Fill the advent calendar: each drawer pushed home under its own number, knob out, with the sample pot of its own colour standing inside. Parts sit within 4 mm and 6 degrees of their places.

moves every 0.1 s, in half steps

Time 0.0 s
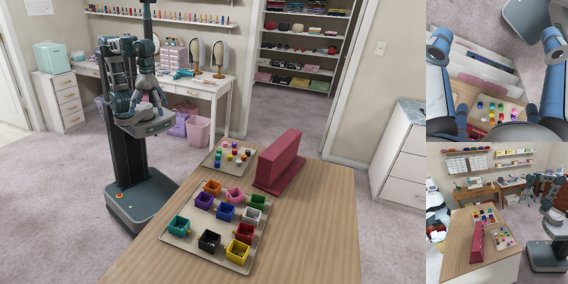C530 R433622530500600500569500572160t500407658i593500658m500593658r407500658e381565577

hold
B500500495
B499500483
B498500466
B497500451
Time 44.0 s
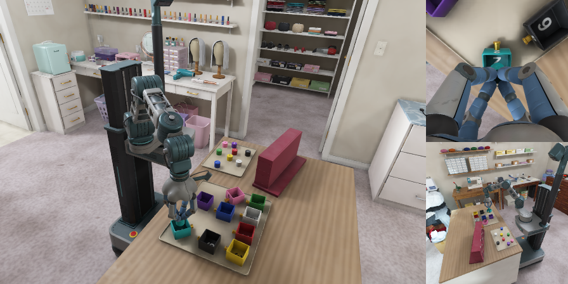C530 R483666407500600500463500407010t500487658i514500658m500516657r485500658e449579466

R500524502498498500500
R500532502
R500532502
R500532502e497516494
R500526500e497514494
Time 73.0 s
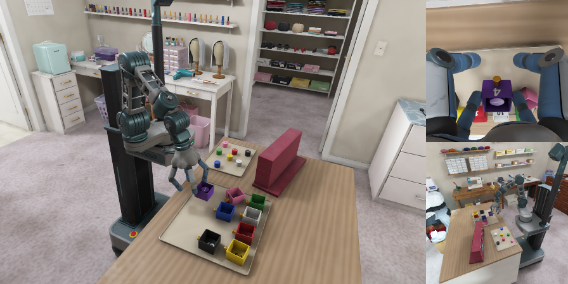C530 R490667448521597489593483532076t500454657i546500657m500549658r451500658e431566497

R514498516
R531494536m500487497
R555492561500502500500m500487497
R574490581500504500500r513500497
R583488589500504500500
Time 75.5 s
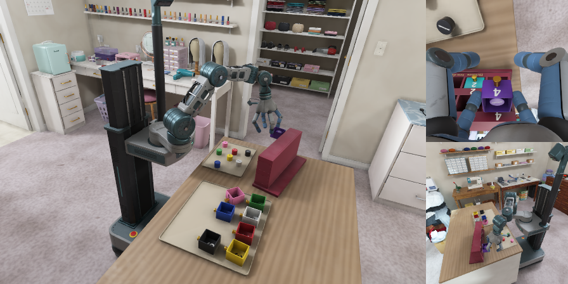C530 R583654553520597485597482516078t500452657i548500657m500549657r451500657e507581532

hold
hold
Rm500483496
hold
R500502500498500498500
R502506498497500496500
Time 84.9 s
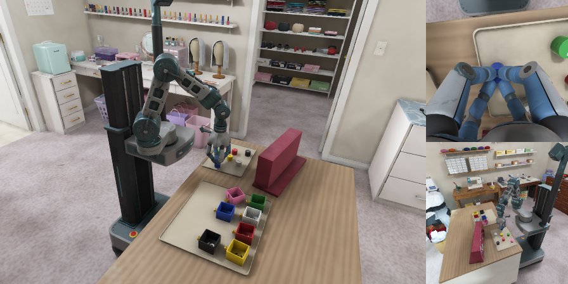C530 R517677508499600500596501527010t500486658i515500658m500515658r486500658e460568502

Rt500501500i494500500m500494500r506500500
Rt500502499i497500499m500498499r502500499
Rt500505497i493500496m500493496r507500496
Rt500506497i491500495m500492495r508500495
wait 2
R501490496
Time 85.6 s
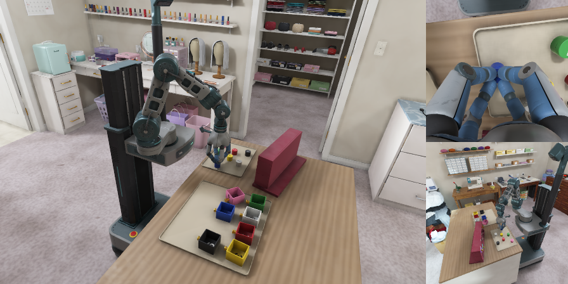C530 R517677508499600500596501527010t500486658i515500658m500515658r486500658e460568502

R502478486500498498500
R504470455
R505468421500496500500
R509472394500494500500
R510476380498494500500
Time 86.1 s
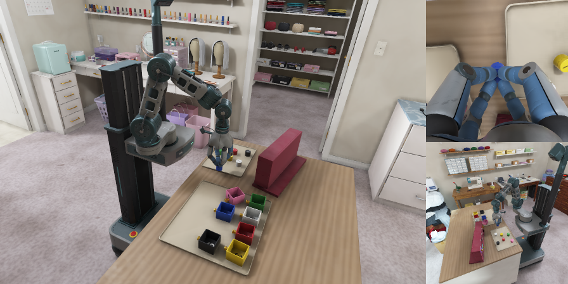C530 R519670490500600500595500530010t500486658i515500658m500515658r486500658e457567498

R509478376498494500500
R509478376500494500500
R509480376500494500500e517520459
R511482375498494500500
R509488376498494500500
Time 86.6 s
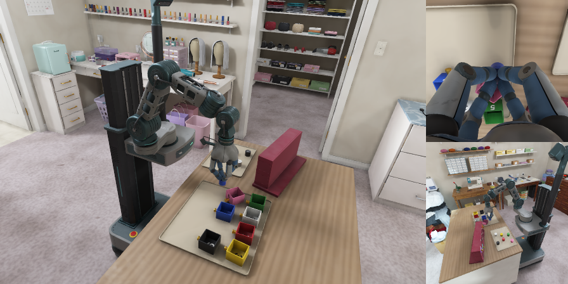C530 R521664457500600501593500536010t500486658i515500658m500515658r486500658e461571488

R511496377498494498500
R510504380498494498500
R509508388498494500500
R509510416498496500500
R507508449
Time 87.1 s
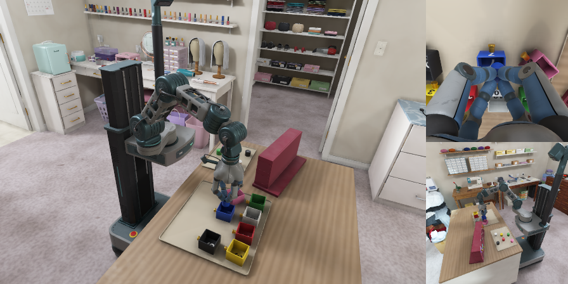C530 R523666430500600501592500540010t500486658i515500658m500515658r486500658e470578474

R503502477
hold
R502500500
hold
hold
R500512500
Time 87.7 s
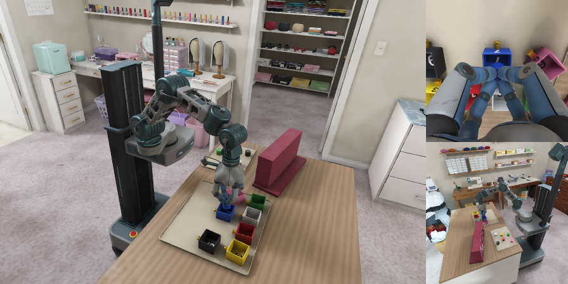C530 R524666428500600500592500540010t500486658i515500658m500515658r486500658e471579472

R500524500
R502534498
R502534500
R500532500
R500526500e503514494
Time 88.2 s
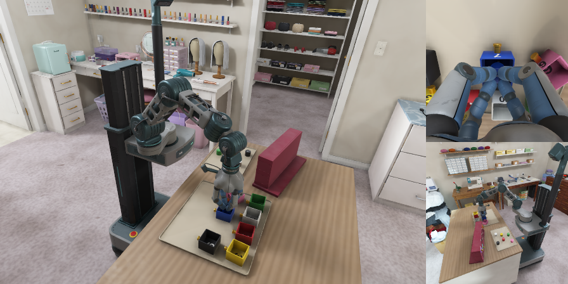C530 R524674428500600500592500540010t500486658i515500658m500515658r486500658e473582471

R500518500
R500510500t500506497
Rt500503498i494500497m500495497r505500497
R500502500t500499498i500500498m500500498r499500498
Rt500495499i504500499m500504499r495500499
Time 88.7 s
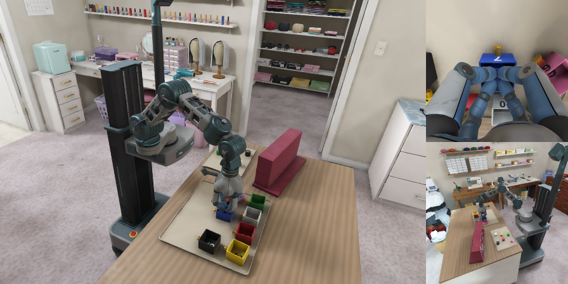C530 R524676427500600500592500540010t500485657i515500658m500515657r486500658e473583470

Rt500495500m500505500r495500500
Rr495500501
Rm500502501r498500501
hold
hold
R500492500
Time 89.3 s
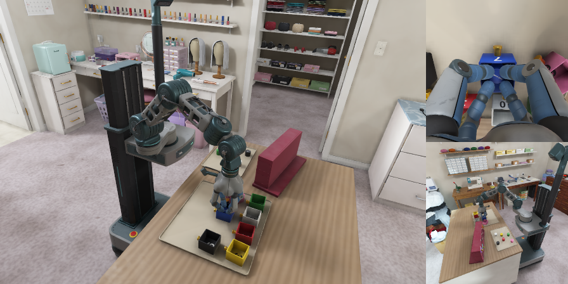C530 R524676427500600500592500540019t500481657i519500657m500519658r481500658e473583470

R498482502
R489474506497500496500
R473474512497500490500t500494500i506500500m500506500r494500500
R450488519493498477500t500482500i518500500m500518500r482500500
R433504525488498469500t500474500i529500500m500529500r471500500
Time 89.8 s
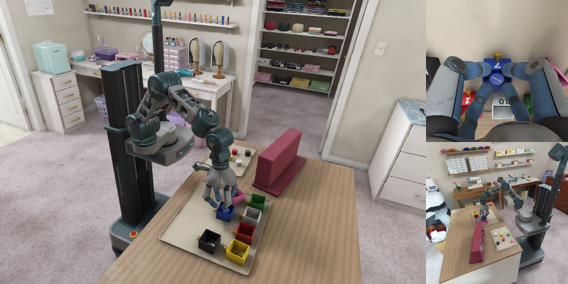C530 R517672430511599495591492541039t500470657i528500657m500528658r472500658e463578474

R437508527490500473500t500470500i533500500m500533499r467500499
R458506520493500481500t500478500m500524499r476500499
R481506509497500490500
Rm500505500
hold
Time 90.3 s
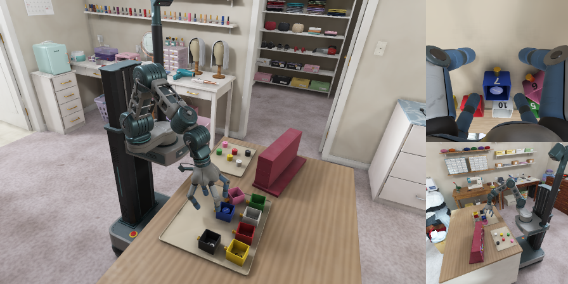C530 R510673433523597491589483541094t500444658i556500657m500557657r443500657e449573481

R500500500
hold
R500508500
R500524498
R500534498502502500500
R500530500
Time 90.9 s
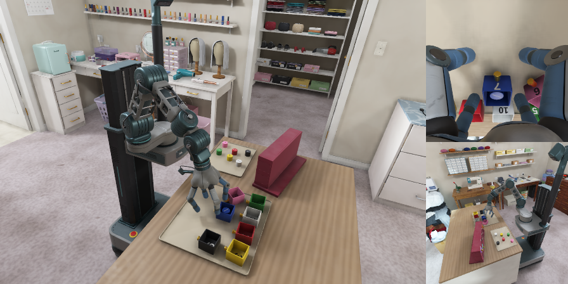C530 R509677433523597491590482541094t500444658i557500657m500557657r443500657e450574479

R500520500500500498500
R500508500
hold
R500500500
Rt500510500i490500500m500489500r511500500
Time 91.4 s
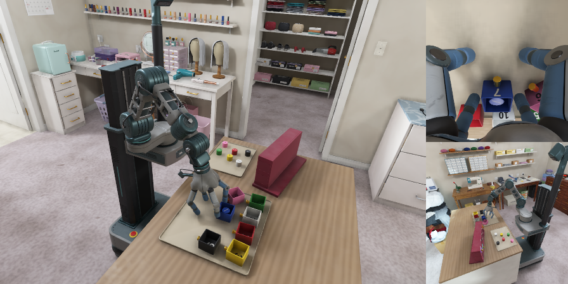C530 R509680433524597491589482541094t500444658i557500657m500557657r443500657e451575479

Rt500504500i494500500m500494500r506500500
Rt500504500i496500500m500496500r504500500
Rt500504500i495500500
Rt500505499i494500499m500493499r507500499
Rt500510498i486500497m500485497r515500497
Rt500512497i482500496m500479495r521500496
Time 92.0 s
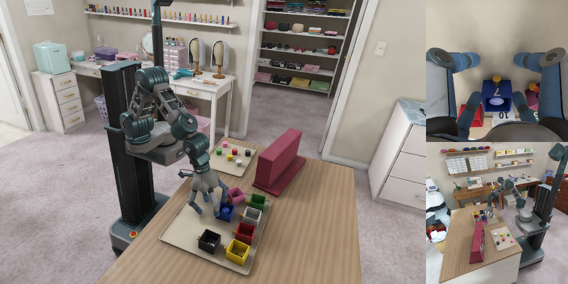C530 R509680433524597491589482541077t500454657i545500657m500550657r450500657e451575479

Rt500509498
Rt500495501i507500502m500497500r503500500
Rt500492502
Rt500492502m500496500r504500500
Rm500494500r505500500
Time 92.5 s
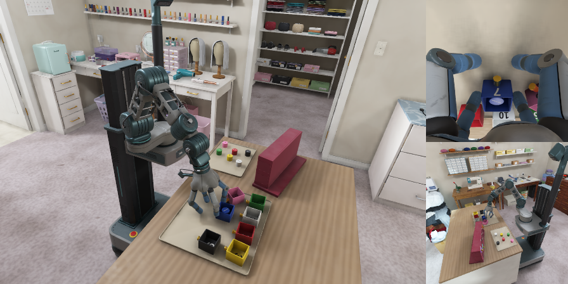C530 R509680433524597491589482541076t500455657i543500657m500551658r450500657e451575479

Rm500493500r506500500
R500498500m500492500r507500500
R500488500497500496500
R500474500497500492500m500491499r508500499
R500456500497500492500r509500499
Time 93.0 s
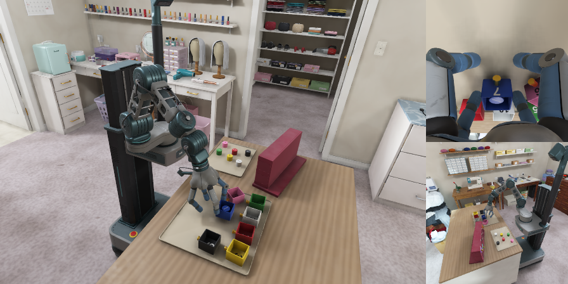C530 R509676433527596489589479541077t500454657i546500657m500550658r450500658e449574480

R500448502m500490498
R502454502r510500499
R502468500m500489497r511500498
R500484500m500489498
Rm500488497r512500497
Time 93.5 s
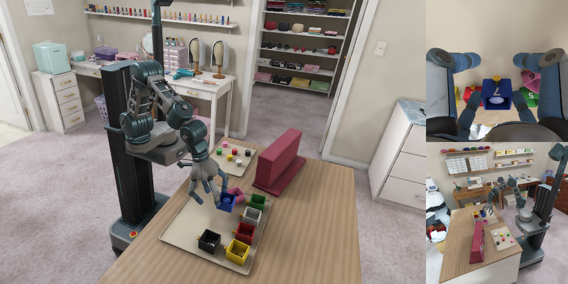C530 R510667433528595489589479541076t500454657i546500657m500549658r450500658e445571483

R500500500r513500497
hold
Rm500487497r514500497
hold
R503498506t500498500i502500500m500488497r512500497
R509496519500502500500
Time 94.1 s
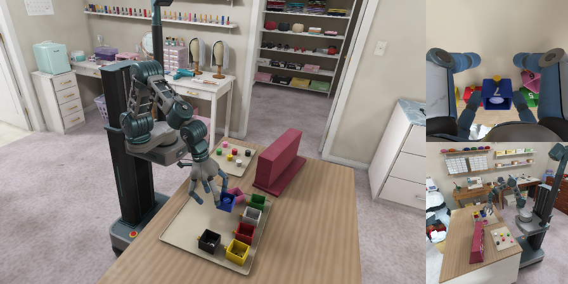C530 R510668434528595489589479541077t500453657i546500657m500549658r451500658e445571484

R520494542
R532492572500504500500e499492535
R543488595500506500500r513500498e500490542
R549486606500506500500m500487498e502488542
R551486608500506500500
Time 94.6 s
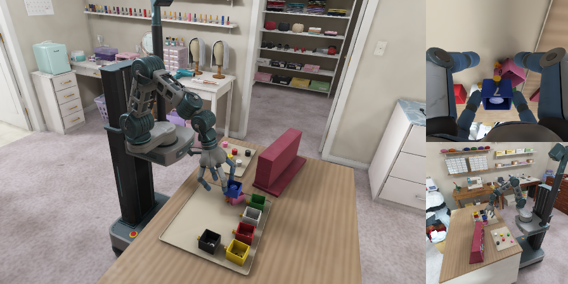C530 R518665453527595488590479537078t500452657i548500657m500549657r451500658e446568492

R552486610500506500500
R552486610500506500500
R552486610500506500500r514500497
R551486608500506498500
R550486610500506498500m500486498
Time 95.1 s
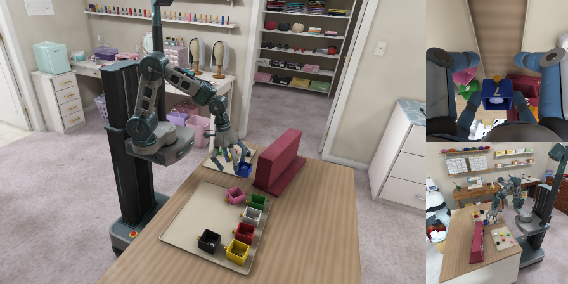C530 R532661482527595486592478532078t500452657i548500657m500549657r451500658e451566499

R550486610500506500500
R552486610500506500500e548508528
R552486610500506500500e553512531
R549486608500506500500
R555490605500506500500r514500497
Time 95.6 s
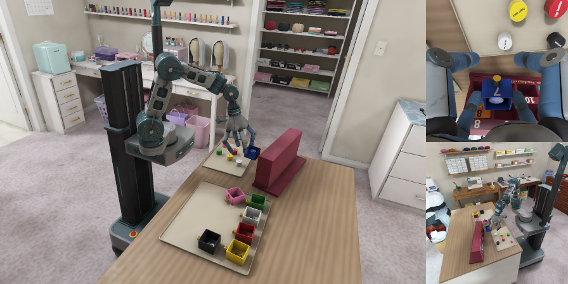C530 R545658511526595484594479526078t500452657i548500657m500549658r451500657e464568506

R559498603500506498500m500485497
R562506596500506498500
R569514589500506498500r515500497
R576524582500506500500
R583532575500506500500e589548558
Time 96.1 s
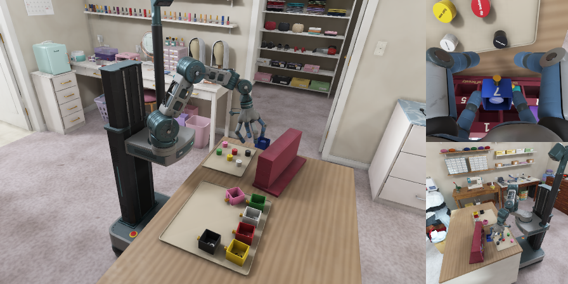C530 R562660536525595482596479520078t500452657i548500657m500549658r451500657e485574519

R587538571500504498500
R584542565499504496500m500484496
R576538556499504496500
R556528541500504498500
R531516522
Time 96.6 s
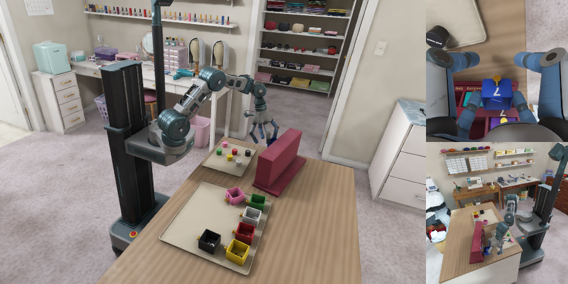C530 R582670552524595480596479516078t500452657i548500657m500549658r451500657e506587534

R513506508
Rr516500497
hold
hold
hold
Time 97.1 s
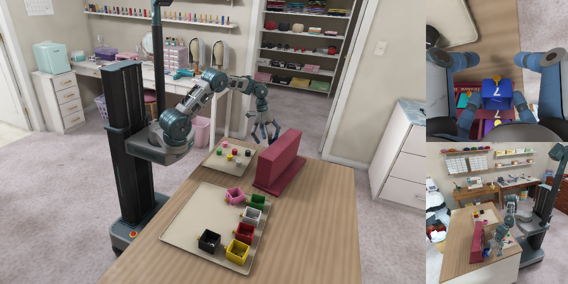C530 R583670553525595480596478516078t500452657i548500657m500549657r451500658e508588535

R502502498500500498500m500484496
R503506495497500496500
R503512494495500493500
R505514493495500491500
R507512493
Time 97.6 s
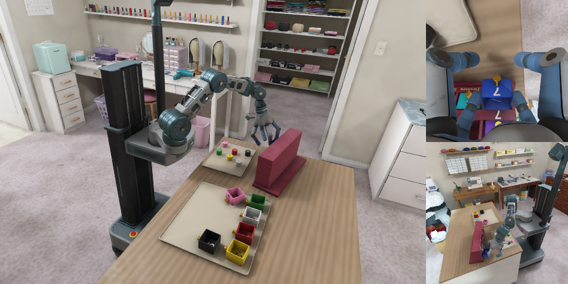C530 R584672552529593478595474516078t500452657i548500657m500549657r451500658e507588536

R507510493498500498500r517500496
R507508495
R507504495
R509500493502500502500
R511494490505500505500
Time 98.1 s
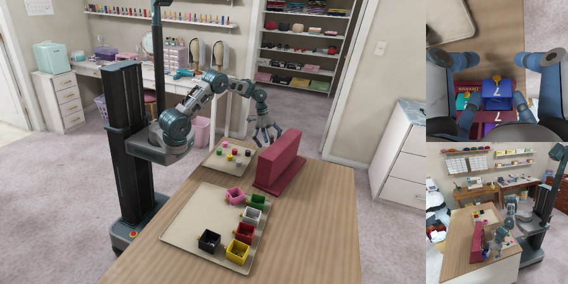C530 R587674550529593477595474516078t500452657i548500657m500549657r451500657e509590535

R513490490505500507500
R516490488505500507500m500483496
R520496485
R522498483m500483496r518500496
R518500487m500483496
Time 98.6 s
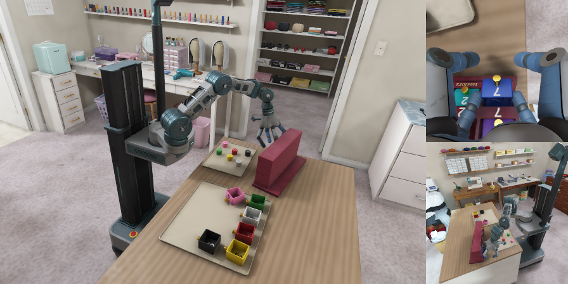C530 R591673547525595480596478516078t500452657i548500657m500549657r451500657e513590533

R511500492m500483496
Rm500483496
R500500498m500483497
R500500498
hold
hold
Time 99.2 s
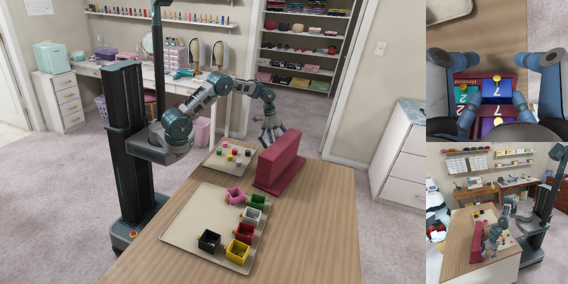C530 R592673546525595480596478516078t500452657i548500657m500549658r451500657e514591533

Rt500489501i512500501m500494499r506500499
Rt500489500i512500500m500496499r504500499
Rm500498499r502500499
Rm500500499r501500499
Rm500501499r499500499
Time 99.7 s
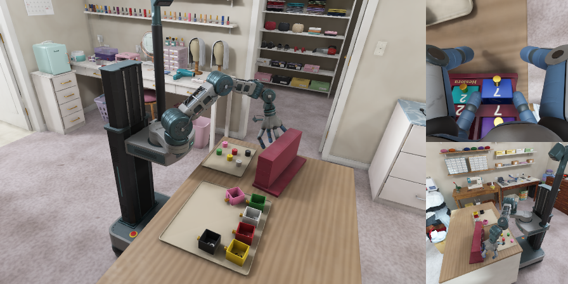C530 R592673546525595480596478516091t500441657i559500657m500551657r449500657e514591533

Rm500502500r498500500
Rm500503500r497500500
Rm500504500r496500500
Rm500505500r495500500
Rm500505500r494500500
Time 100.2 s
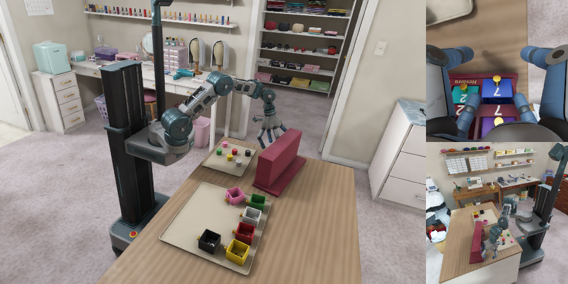C530 R592673546525595480596478516096t500441657i560500657m500556657r444500657e514591533

Rm500504500
hold
hold
hold
R491500507
R480500517
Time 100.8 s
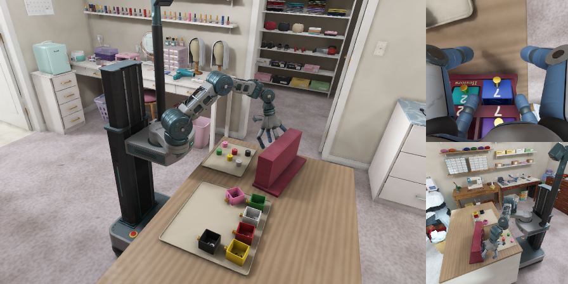C530 R591673547525595480596478516099t500441657i560500657m500559657r441500657e514590533

R476504530502496500500
R479512541502494502500
R489520550502488502500
R501524554502486502500e507522523
R511520535502488502500
